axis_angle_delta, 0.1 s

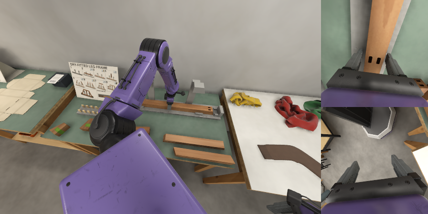R 323 -264 244, -37 5 -93, 88 34 -34, 94. L 478 427 53, -1 0 -100, -72 -69 0, 67. Base. Head 52 54. Camera 95 57 750, 36 46 -81, 79 -62 0

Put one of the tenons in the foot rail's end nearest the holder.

right position: 0.0 0.0 0.0
left position: 0.0 0.0 0.5
base: 0.0 0.0 0.0
